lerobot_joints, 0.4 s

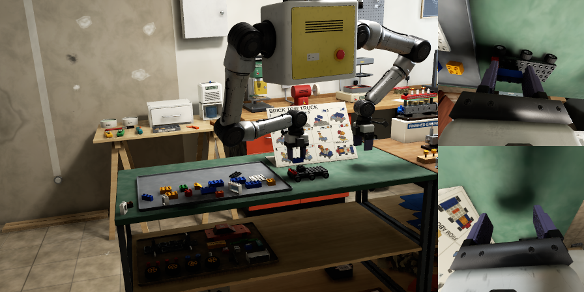R joints 18 82 -91 125 24 -46 -6, 140 -401 922, 0 0 -100, -98 19 0, 77. L joints 22 7 -88 103 23 -96 79, 195 -76 911, 0 0 -100, -20 -98 0, 47. Torso joints 565. Camera -1247 892 1436, 89 -37 -26, -40 -92 -6
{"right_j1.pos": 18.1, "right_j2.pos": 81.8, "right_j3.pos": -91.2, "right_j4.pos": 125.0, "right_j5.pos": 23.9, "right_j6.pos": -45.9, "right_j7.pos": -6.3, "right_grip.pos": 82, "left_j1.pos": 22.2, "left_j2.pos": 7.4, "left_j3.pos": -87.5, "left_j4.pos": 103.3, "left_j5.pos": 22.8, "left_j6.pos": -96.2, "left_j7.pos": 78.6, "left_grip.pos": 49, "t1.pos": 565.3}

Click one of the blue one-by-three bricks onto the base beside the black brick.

{"right_j1.pos": 18.1, "right_j2.pos": 81.8, "right_j3.pos": -91.2, "right_j4.pos": 125.1, "right_j5.pos": 23.9, "right_j6.pos": -45.8, "right_j7.pos": -6.3, "right_grip.pos": 82, "left_j1.pos": 21.8, "left_j2.pos": 6.6, "left_j3.pos": -87.7, "left_j4.pos": 100.9, "left_j5.pos": 22.2, "left_j6.pos": -94.5, "left_j7.pos": 78.1, "left_grip.pos": 39, "t1.pos": 565.3}
